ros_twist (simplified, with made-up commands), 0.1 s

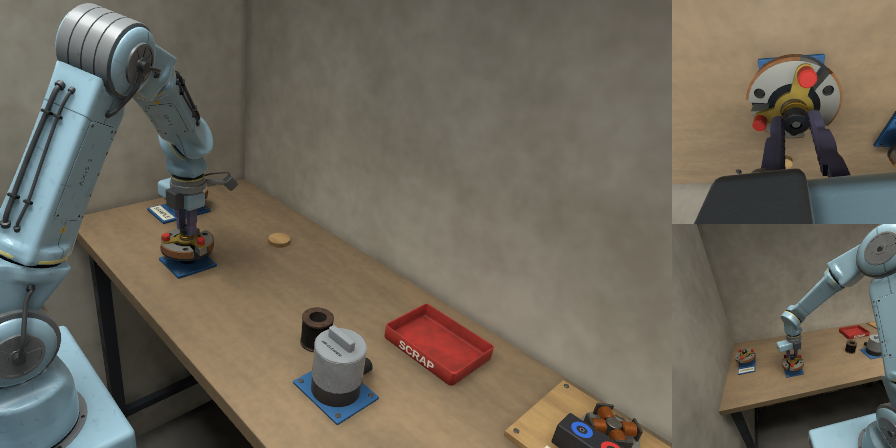R 439 192 91, 0 0 -100, -14 99 0, 24. Camera -22 -714 633, 62 64 -46, 75 -66 9

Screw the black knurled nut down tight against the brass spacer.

twist: {linear: {x: -0.007, y: -0.004, z: 0.000}, angular: {x: 0.00, y: 0.00, z: -0.60}}
gripper: {position: 0.000}
